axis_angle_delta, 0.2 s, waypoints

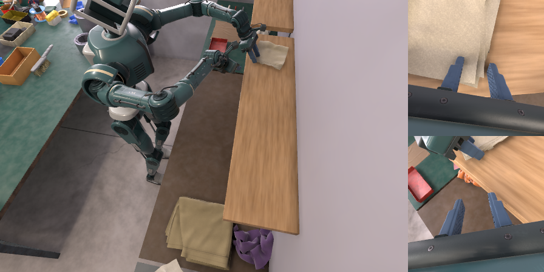R 542 82 1203, 44 63 -64, 82 -57 0, 40. L 640 205 1167, 52 -10 -85, -26 -96 -5, 39. Base. Camera 548 -772 1929, -9 52 -85, 98 18 0

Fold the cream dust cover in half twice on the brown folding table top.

right position: 0.1 0.0 0.0
left position: 0.0 0.1 -0.4; rotation: 0.48 0.87 0.04 0.5; gripper: 3.6
base: 0.0 0.0 0.0
